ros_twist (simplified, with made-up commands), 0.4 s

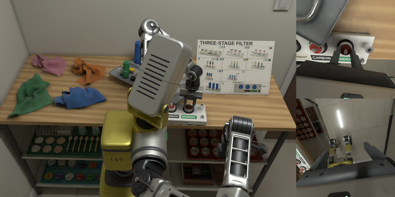R 309 -144 1112, 0 0 -100, 0 -100 0, 110. L 253 347 917, -1 -3 -100, 98 -21 0, 31. Base. Camera 43 -676 1938, 0 72 -69, 100 1 1

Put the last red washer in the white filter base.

right_twist: {linear: {x: 0.000, y: 0.000, z: 0.000}, angular: {x: 0.00, y: 0.00, z: 0.00}}
right_gripper: {position: 0.110}
left_twist: {linear: {x: 0.000, y: 0.000, z: -0.002}, angular: {x: 0.00, y: 0.00, z: 0.00}}
left_gripper: {position: 0.046}
cmd_vel: {linear: {x: 0.000, y: 0.000}, angular: {z: 0.000}}
